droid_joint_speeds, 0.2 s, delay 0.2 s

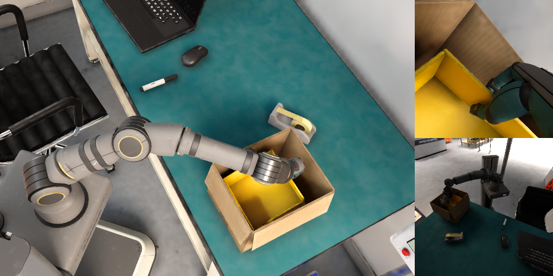R joints 53 55 -44 54 67 54 -55, 303 -582 137, 3 -5 -100, 70 -71 6, 0, tips 13 31 104, 17 43 106, 4 44 105. Torso joints 582. Camera -251 -437 1238, 47 8 -88, 30 -95 7

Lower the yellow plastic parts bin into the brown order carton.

[0.06, 0.15, 0.06, -0.08, 0.00, -0.02, 0.01, 1.00, 0.000, 0.000, 0.000, 0.000, 0.000, 0.000, 0.000, 0.000, 0.000, 0.000]
